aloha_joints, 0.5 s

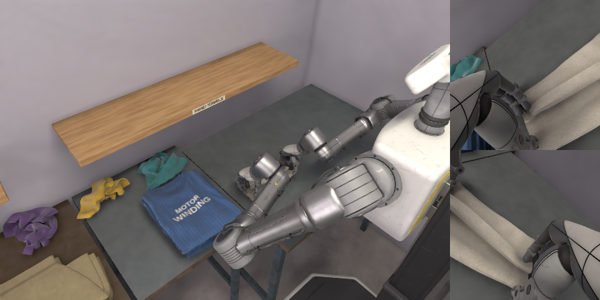R joints 41 41 -81 117 16 -79 90, 510 -99 42, -13 0 -99, 99 4 -14, 26, tips 14 22 134, 16 81 135, 7 47 80, -11 43 71. L joints 29 36 -64 114 13 -81 73, 529 109 41, -13 0 -99, -99 4 13, 42, tips 14 -22 134, 25 -81 135, 7 -80 135, -11 -81 132. Torso joints 811. Base. Camera -136 809 1139, 57 -47 -67, -64 -77 0
[0.510, 0.620, -1.116, 1.983, 0.229, -1.421, 1.266, 0.41, 0.014, -0.022, 0.134, 0.025, -0.081, 0.135, 0.007, -0.080, 0.135, -0.011, -0.081, 0.132, 0.722, 0.720, -1.419, 2.043, 0.281, -1.374, 1.566, 0.25, 0.014, 0.022, 0.134, 0.016, 0.081, 0.135, 0.007, 0.047, 0.080, -0.011, 0.043, 0.071, 0.811, 0.000, 0.000, 0.000]

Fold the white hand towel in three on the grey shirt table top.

[0.474, 0.627, -1.128, 2.037, 0.193, -1.452, 1.282, 0.42, 0.014, -0.021, 0.134, 0.025, -0.082, 0.135, 0.007, -0.080, 0.135, -0.011, -0.081, 0.132, 0.702, 0.727, -1.431, 2.079, 0.255, -1.398, 1.582, 0.26, 0.014, 0.021, 0.134, 0.016, 0.081, 0.135, 0.007, 0.047, 0.080, -0.011, 0.043, 0.072, 0.812, 0.000, 0.000, 0.000]
